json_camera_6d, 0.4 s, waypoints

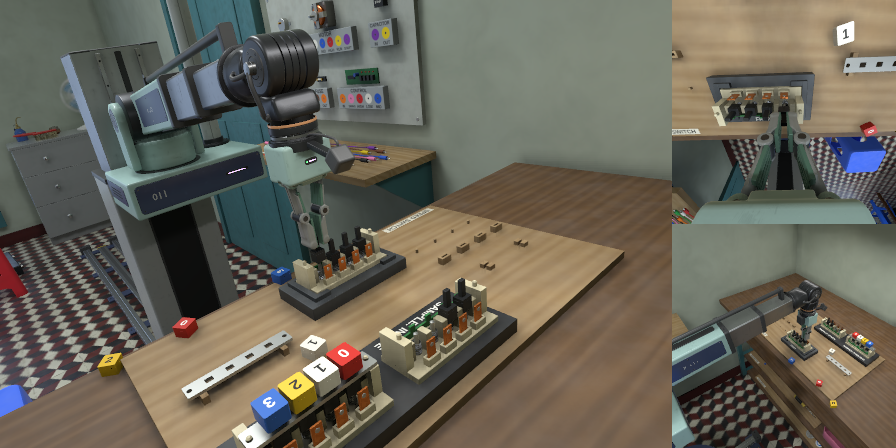R -30 15 611, 16 91 38, -77 36 -53, 7. Base. Camera 352, -15 -91 -38
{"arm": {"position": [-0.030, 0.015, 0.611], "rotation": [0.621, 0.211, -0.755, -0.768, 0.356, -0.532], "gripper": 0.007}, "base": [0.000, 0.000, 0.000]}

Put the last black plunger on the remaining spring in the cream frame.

{"arm": {"position": [-0.030, 0.023, 0.615], "rotation": [0.621, 0.211, -0.755, -0.768, 0.356, -0.532], "gripper": 0.000}, "base": [0.000, 0.000, 0.000]}
